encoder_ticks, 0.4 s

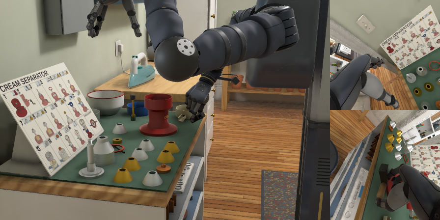R joints 81 76 -129 139 21 -29 17, 326 -200 57, 25 -9 -96, 30 95 -1, 30, tips 16 15 124, 18 75 125, 7 45 63, -10 43 56, -22 42 50. L joints 74 51 -29 119 68 -116 46, 485 272 421, 0 1 -100, -100 0 0, 96, tips 15 12 123, 21 -106 124, 4 -106 125, -13 -107 122, -28 -104 102. Torso joints 708. Base. Camera 156 1319 517, 18 -95 -27, -98 -19 0
2972,2918,585,3632,2288,1721,2236,30,16,15,124,18,75,125,7,45,63,-10,43,56,-22,42,50,2892,2627,1720,3403,2821,724,2566,96,15,12,123,21,-106,124,4,-106,125,-13,-107,122,-28,-104,102,708,0,0,2048

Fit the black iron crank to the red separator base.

3231,2951,408,3552,2893,1778,1744,15,21,51,114,20,42,114,7,45,63,-10,43,56,-21,42,50,2893,2626,1719,3403,2822,722,2567,96,15,12,123,21,-106,124,4,-106,125,-13,-107,122,-28,-104,102,708,0,0,2048
